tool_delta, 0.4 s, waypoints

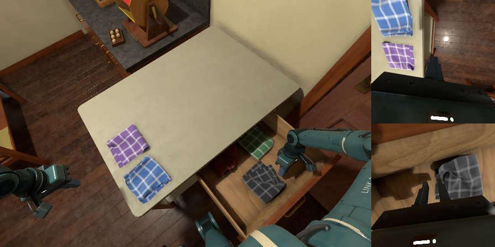R 355 810 139, 0 91 -42, -82 -24 -52, 23. L -405 548 67, 14 99 9, -87 17 -46, 0. Base. Camera 1505, -8 90 43, 100 9 0

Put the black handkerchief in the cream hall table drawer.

R470500468517475496507 L500500500 B500500500
